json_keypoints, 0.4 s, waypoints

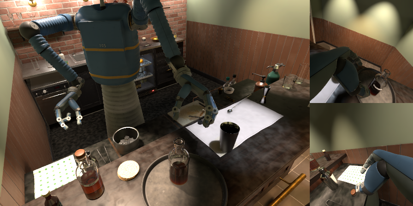R 723 5 1077, 50 53 -68, 78 -61 10, 32, tips 26 35 198, 28 115 200, 11 70 120, -19 65 106. L 808 735 1269, 74 -14 -66, -20 -98 -1, 109, tips 26 -7 198, 37 -142 200, 7 -142 200, -22 -143 194. Camera 1479 758 1778, -81 -22 -54, -23 97 -6
{"right": {"points": [662.9, -58.8, 1159.2, 702.9, 20.8, 1074.7, 743.4, -10.9, 1079.8], "thumb": [26.5, 35.0, 198.2], "index": [27.6, 114.8, 200.2], "middle": [10.9, 70.3, 119.6], "ring": [-18.9, 64.7, 106.0]}, "left": {"points": [719.8, 751.8, 1348.0, 795.2, 671.7, 1267.7, 821.1, 797.9, 1269.5], "thumb": [26.4, -7.4, 198.2], "index": [36.8, -142.3, 200.0], "middle": [7.1, -142.0, 199.5], "ring": [-22.0, -142.8, 193.9]}}

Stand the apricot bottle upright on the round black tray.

{"right": {"points": [663.4, -58.5, 1159.1, 703.5, 20.9, 1074.5, 743.6, -10.6, 1079.6], "thumb": [26.6, 35.0, 198.2], "index": [27.4, 114.5, 200.2], "middle": [10.8, 70.4, 119.9], "ring": [-18.9, 64.7, 106.1]}, "left": {"points": [718.6, 752.3, 1349.3, 793.6, 671.6, 1269.3, 820.0, 797.6, 1270.5], "thumb": [26.5, -7.5, 198.3], "index": [36.7, -142.4, 200.0], "middle": [7.1, -141.8, 199.5], "ring": [-21.9, -142.6, 193.9]}}
